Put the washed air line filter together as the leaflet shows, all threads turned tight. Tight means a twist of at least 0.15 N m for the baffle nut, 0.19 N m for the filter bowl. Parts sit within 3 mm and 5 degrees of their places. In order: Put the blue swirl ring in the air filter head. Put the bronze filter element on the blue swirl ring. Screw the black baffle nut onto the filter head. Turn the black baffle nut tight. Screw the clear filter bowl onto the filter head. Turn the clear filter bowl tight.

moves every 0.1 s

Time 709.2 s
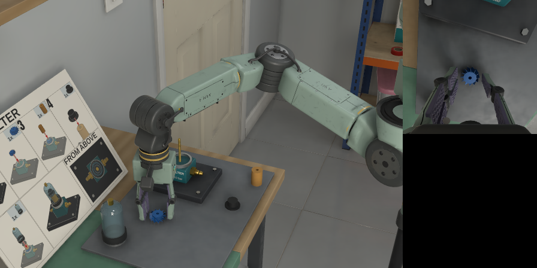C533 R472712505499600500599501485047e539654566

hold
R500500500500500500479
hold
hold
hold
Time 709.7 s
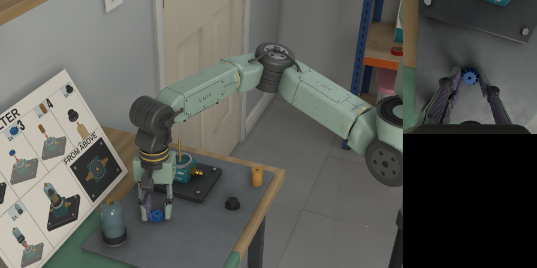C533 R472712505499600500599500485035e539654566

hold
hold
hold
hold
R500489501500498500500
R501477504500495500500
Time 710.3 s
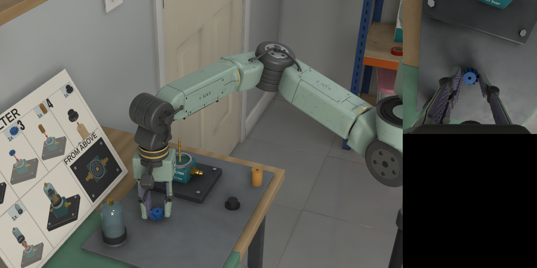C533 R472709505499600500599501487035e539653566

R505467514500493500500
R509461525500492499500
R512460534500492499500
R513464538500492499500
R514466542500492500500
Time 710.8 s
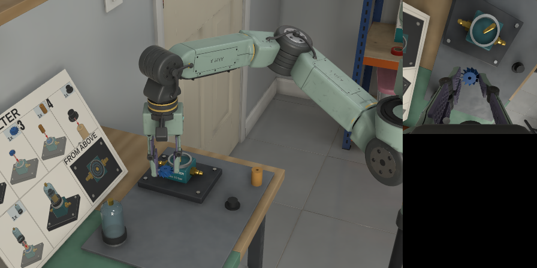C533 R478689522499600499600501502035e549646572

R515467543501492500500
R514472539501492499500
R512478534501492499500
R508490525500493499500
R505501515500494500500
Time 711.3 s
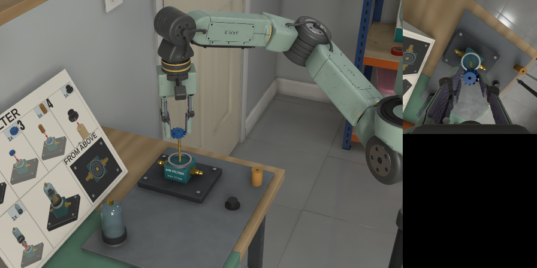C533 R484678539500600499599500516035e561643579

R502505507
hold
hold
hold
R500504500
R500507500
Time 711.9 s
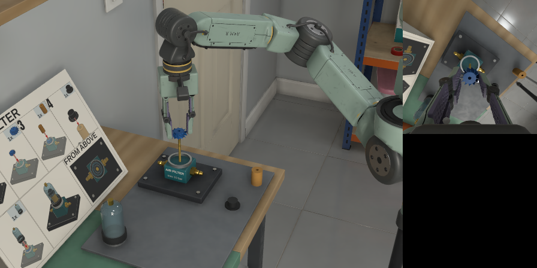C533 R484679540500600500598501517035e562644580

R500507500
R500507500
R500509500
R500512500
R500518500
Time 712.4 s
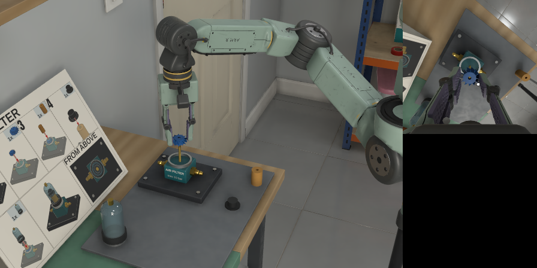C533 R484684540500600500599500517035e562647581

R500524500
R500526500
R500523500
R500516500
R500510500
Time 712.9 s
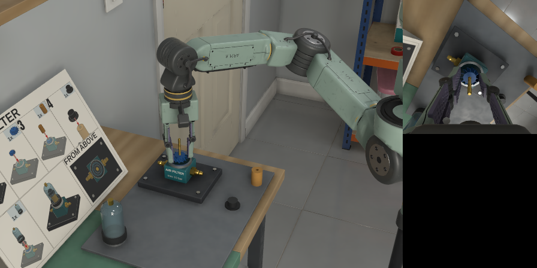C533 R484696540500600500598500517035e562652583

R500505500
hold
hold
R500501500500500499512
hold
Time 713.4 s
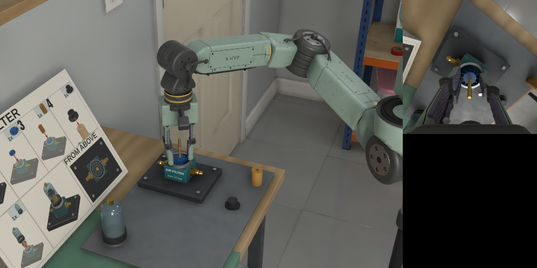C533 R484697540500600500599500517036e562653583

hold
hold
hold
hold
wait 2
R500490500500498500500
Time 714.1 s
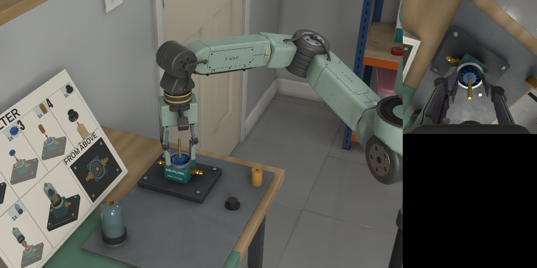C533 R484697540500600500598500518047e562653583

R500479500500497500500
R502466500500495500500
R506459500500494500500
R518465499500494500500
R531479498500494500500
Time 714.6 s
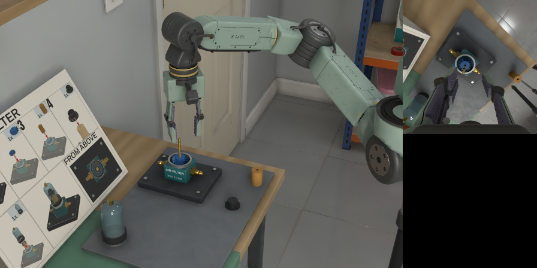C533 R490680540500600500596500527047e564646581

R542497497500494500500
R546512497500494500500e539499514
R549520497500494499500e546496513
R549520497500494499500e543501511
R549519496500493499500
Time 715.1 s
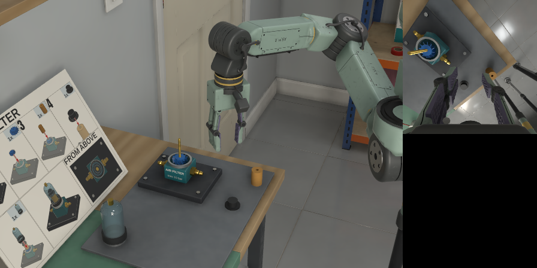C533 R515687538499600501592501538047e585645588

R548520497499493499500
R538523498499494499500
R529526498499494499500
R515523498500495499500
R506518499500496499500
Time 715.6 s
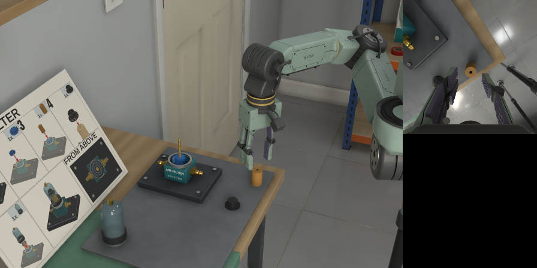C533 R531698537499600500588500548047e600655593

R501510500
hold
hold
R500500500
R500502500
R501508500
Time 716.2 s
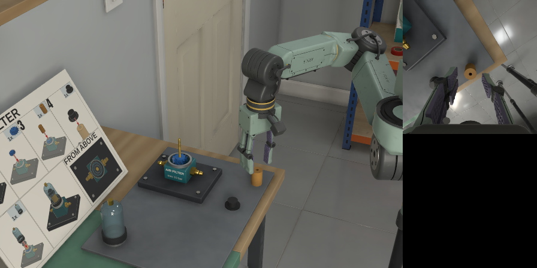C533 R531701537500600500587500549047e600656593

R501514501
R500517501
R500516500500500500491
R500512500
R500507500
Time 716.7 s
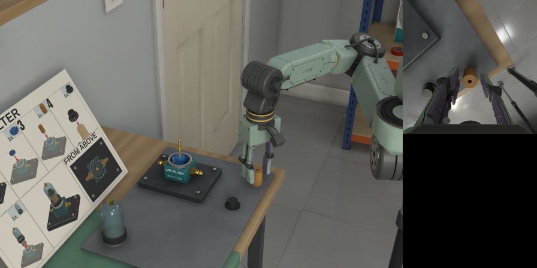C533 R531708537500600500587500549038e600660594

hold
hold
R500500500500500500477
hold
hold
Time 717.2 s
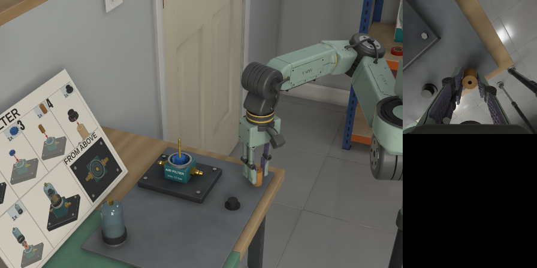C533 R531709537500600500587500549025e600660594

hold
hold
hold
hold
hold
R493494500500497500500
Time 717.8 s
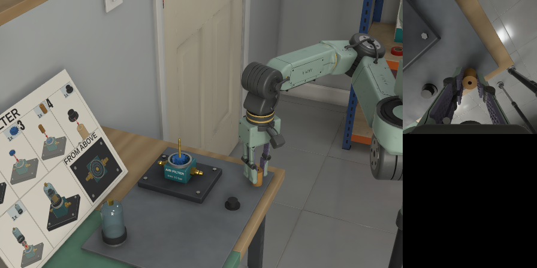C533 R531709537500600500587500549024e600660594

R484487501500494500500
R474480502500492500500
R467474502500491500500e475476493
R463470502500490500500e475466489
R461468503500490501500e472473488
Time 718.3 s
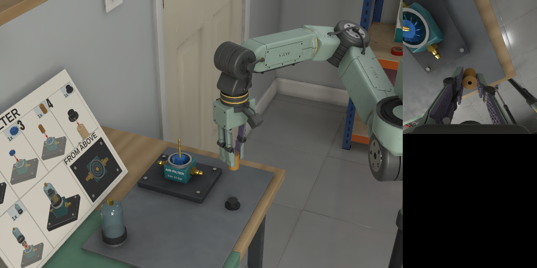C533 R514695538501600500578500563024e588651591

R460468503500490501500
R459467503500490501500
R460469502501490501500
R462470503501490501500
R465475503501490500500
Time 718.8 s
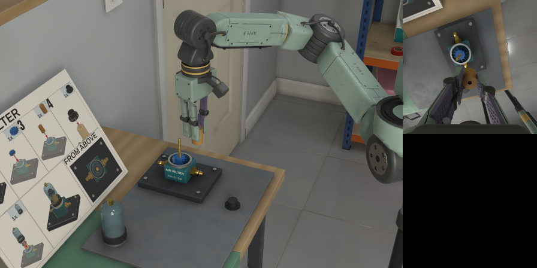C533 R493678540500600499564500576024e570643583

R468481502500491500500
R478492501500492501500
R487501501501493501500
R494504501
hold
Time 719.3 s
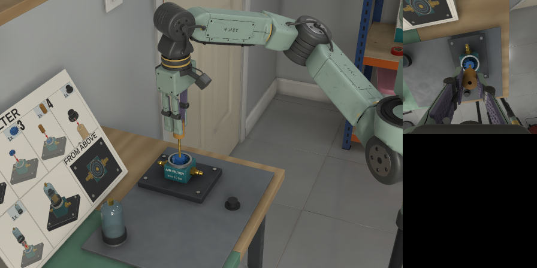C533 R484676540500600500555500583024e561643578

hold
hold
hold
R500504500
R500507501
R500508501
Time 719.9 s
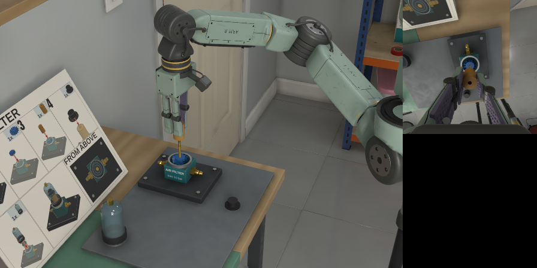C533 R484677541500600500555500583024e561643579

R501507500
R501511500
R500516500
R500522500
R500523500
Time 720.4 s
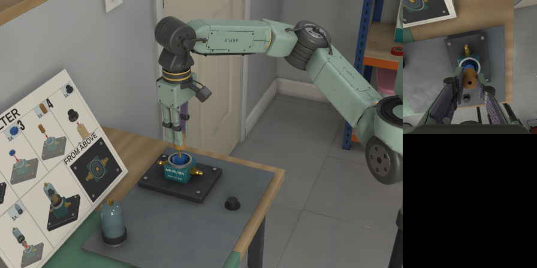C533 R484685541500600500556500583024e562647581

R500519500
R500512500
R500505500
hold
hold
hold
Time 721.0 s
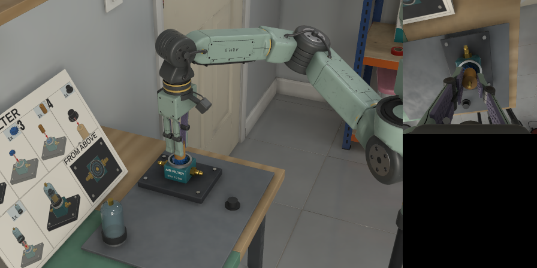C533 R484691541500600500555500583024e562650582

R500501500500500500514
hold
hold
hold
hold
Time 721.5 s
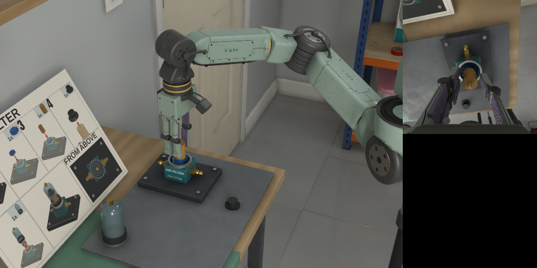C533 R484691541500600500555500583038e562650582

hold
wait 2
R506502495500497500508
R513504489500494500500
R522507482500492500500
R529509477500491500500
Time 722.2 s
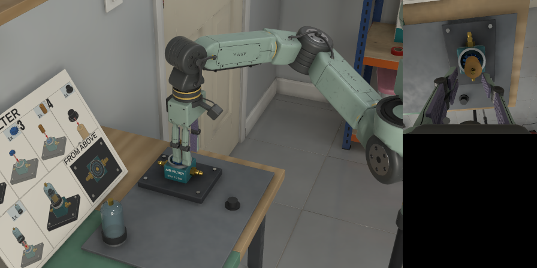C533 R491693535500600500548500588046e564651583

R533511474499490500500
R535512472499489500500
R535513472500489499500
R535514472500489499500e506503503
R529514477499490499500
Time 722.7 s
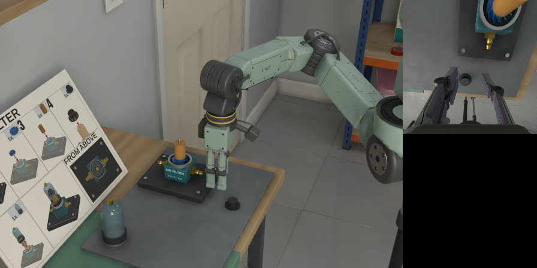C533 R510700520499600500529500596046e569654586

R524514482499490499500
R515513488500491499500
R507512494500494500500
R502508498499497500500
hold
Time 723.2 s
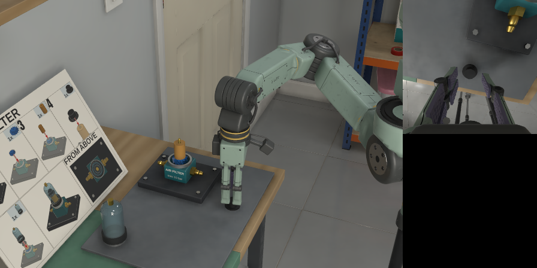C533 R515706516500600500518500598046e570657587

R500500500
hold
R500501500
R500506500
R500511499
R500512499
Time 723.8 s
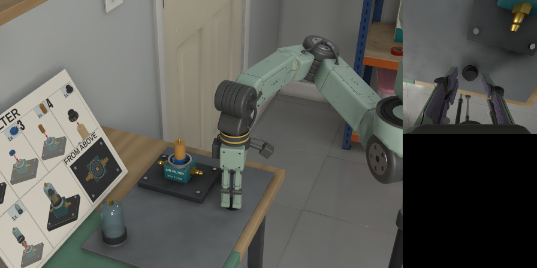C533 R515709516500600499518501598046e570659588

R500511500500500500487
R500508501
R500505501
R500502500
hold
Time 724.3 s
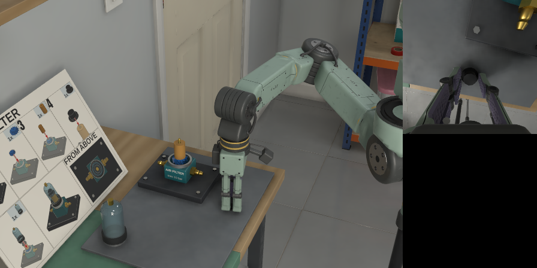C533 R515712516500600499518501598033e570661588

R500500500500500500480
hold
hold
hold
hold
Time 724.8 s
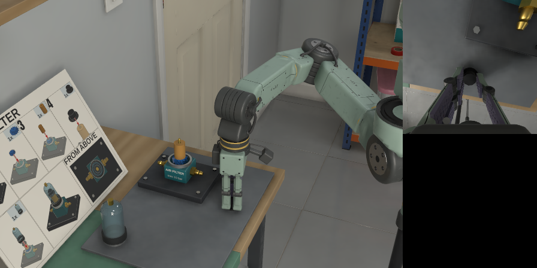C533 R515712516500600499518501598023e570661588

hold
hold
hold
R499491500500497500500
R497482502500494500500
R490474508501492500500
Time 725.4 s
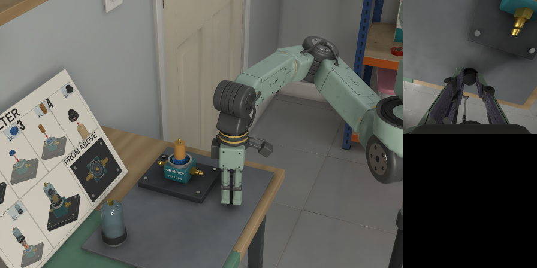C533 R514707517500600500512500599023e569659588

R482469514500491500500e502478496
R476468520500490500500e503472494
R472468523500490500500e499479494
R470469524500490500500
R470470524501490500500
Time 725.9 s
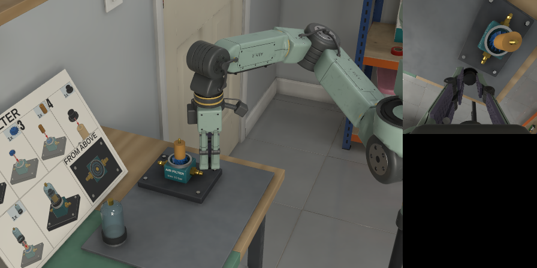C533 R500690528501600499494501600023e568650585

R470471524501490501500
R470472524501490501500
R473478521501490500500
R476484518501490500500
R483495513501492501500
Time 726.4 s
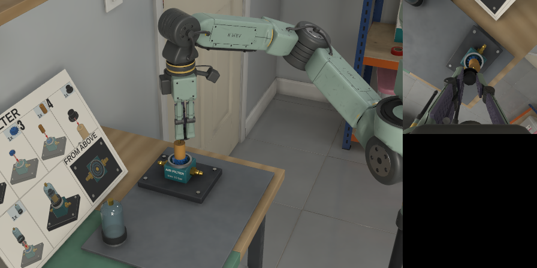C533 R486678539501600499475501597023e561647580

R491503508501494501500
R497505504500496501500
hold
R500501500500500500500
hold
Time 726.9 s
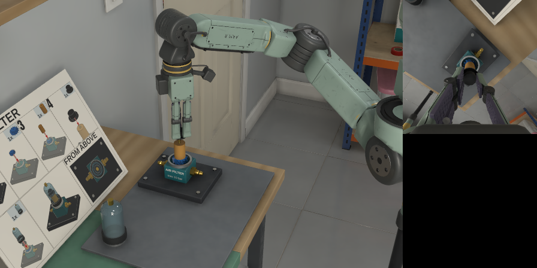C533 R484679541500600500471500596023e560648580

hold
R500503500
R500506500
R500507500
R500506500
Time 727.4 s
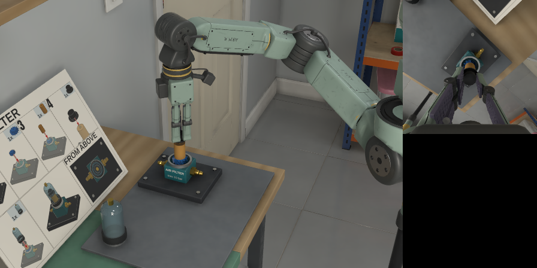C533 R485682541500600500471500596023e560649581

R500506500
R500506500
R499504500
hold
hold
R500501500500523500500
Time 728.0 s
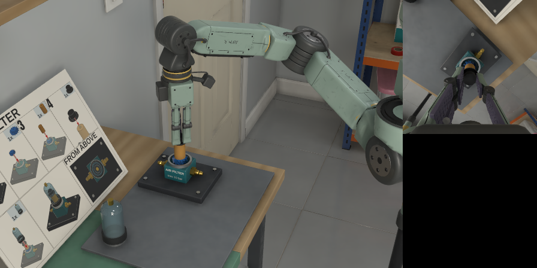C533 R484683541500600500471500596023e560650581

R500501500500546500500
R500501500500554500500
R500501500500554500500e506484497
R500501500500554500500
R499501500500556500500
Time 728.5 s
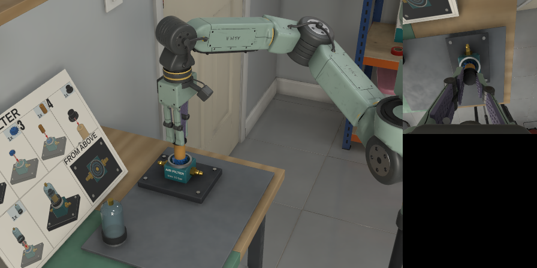C533 R484683541500600500560500580023e563643580

R499501500500556500500
R500501500500555500500
R500501500500556500500e502495499
R500501500500555500500
R500501500500555500500e499501500
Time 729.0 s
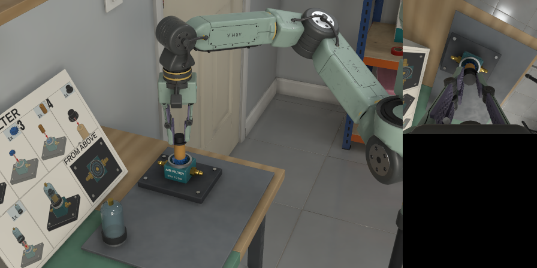C533 R484683540500600500599500488023e565637578

R500501500500555500500e500501500
R500501500500555500500e499504501
R500501500500555500500
R500501500500556500500e499500500
R500501500500555500500e499502501
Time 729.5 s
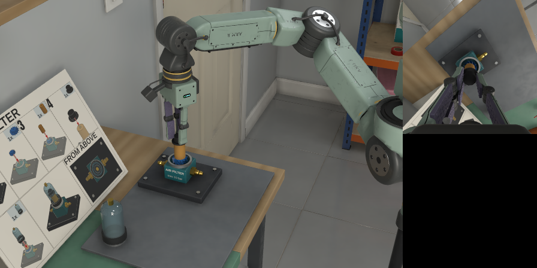C533 R484683540500600500542500409023e565637578

R500501500500555500500e498503501
R500501500500555500500e499501500
R500501500500555500500e500498499
R500501500500556500500e499501500
R500501500500556500500
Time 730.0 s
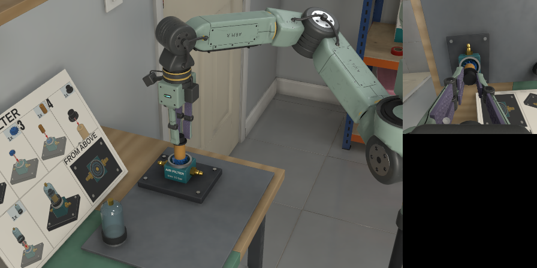C533 R484683540500600500444500417023e565638578

R501501500500555500500e500501500
R501501500500554500500e500501500
R500501499500554500500e498504501
R500501499500554500500e499500500
R500501499499555500500e500495498
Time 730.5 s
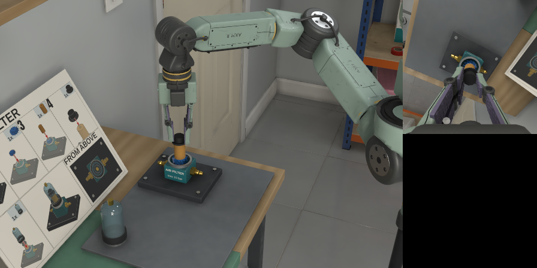C533 R484684541500600501400500505023e565637578

R500501499499556500500e501499500
R500500499500552500500
R500500499500533500500
hold
hold
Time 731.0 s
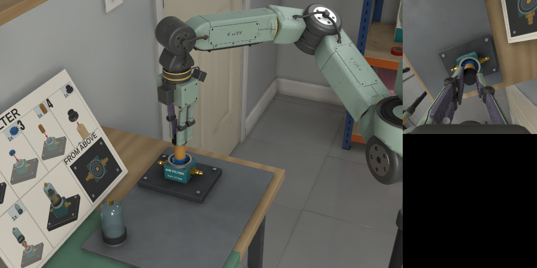C533 R484684541500600500427500569023e566635577

hold
R500500499500499500510
R500500499500494500500
R500500499500476500500e496512504
R500500500500457500500
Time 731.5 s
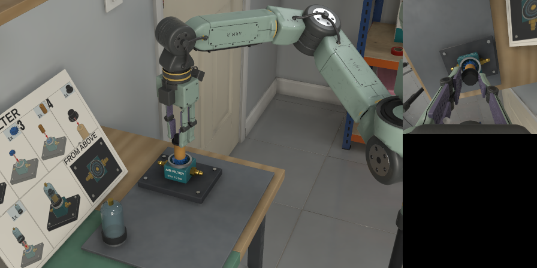C533 R484684540500600500417500556033e565637578

R499501500500448500500
R499500500500445500500
R500500500500445500500
R500500500500446500500
R500500500500445500500
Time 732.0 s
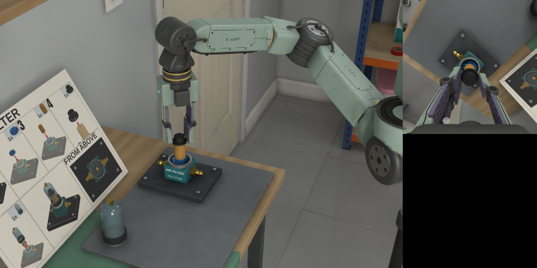C533 R484684540500600500408500461033e562645580

R500500500500446500500e499503501
R500500500500445500500
R501500500500445500500e498502500
R500501500500446500500e501497499
R500500500500446500500
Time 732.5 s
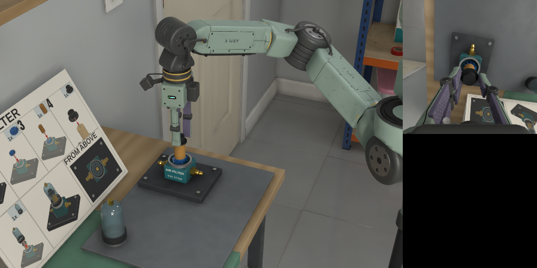C533 R484684540500600500485500401033e562646580

R500499500500446500500e500499500
R500500500500446500500e501497500
R500500500500447500500
R500500500500446500500e501499500
R500500500500445500500
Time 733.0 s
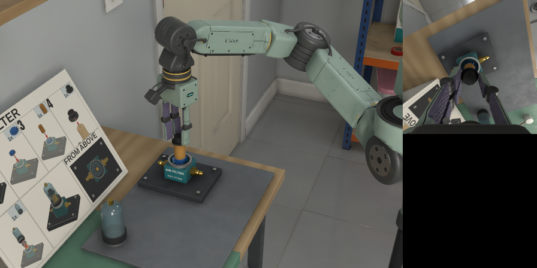C533 R484684540500600500575500434033e562647580

R500500500500445500500e500501500
R500501500500446500500e502496499
R500500501500447500500
R500499500500446500500e500500500
R500500500500447500500e501497500
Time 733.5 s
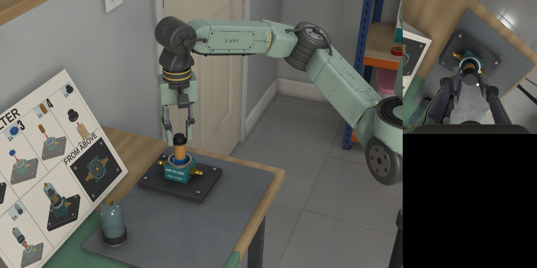C533 R484684540500600500596500529033e562647580

R500500500500446500500
R500500500500445500500e501499500
R500501500500445500500e500498499
R500499500500446500500
R500500500500446500500e500503501
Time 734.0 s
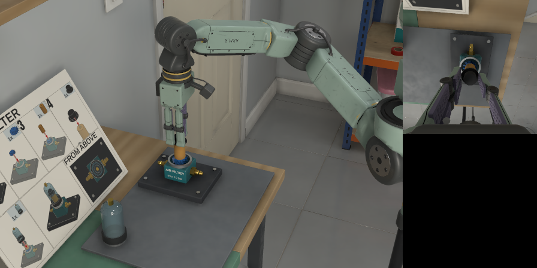C533 R484683540500600500525500597033e561648580

R500501500500450500500e502497500
R500500500500466500500
R500499500500485500480
R500500500500495500500
R500500500500501500500
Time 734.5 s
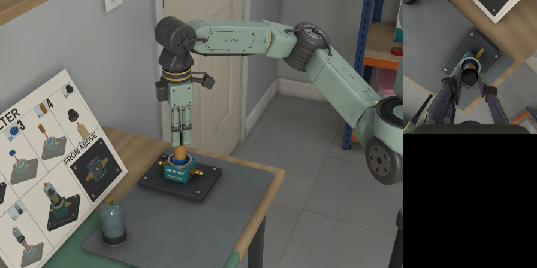C533 R484684540500600500473500596027e561647581

R500500500500522500500
R500500499500544500500
R500500499500554500500
R500500500500556500500e507482496
R500500500500555500500
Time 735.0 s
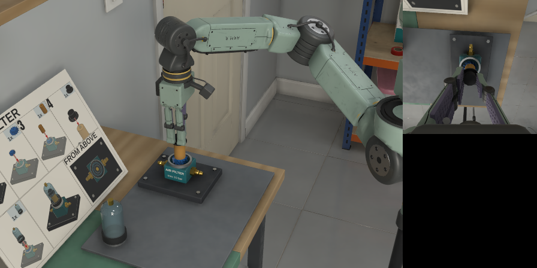C533 R484684541500600500545500589023e563642579

R500500500500556500500
R500500499500556500500e502494498
R500500499500555500500
R500500499500556500500e501499500
R500500499500555500500e499501500
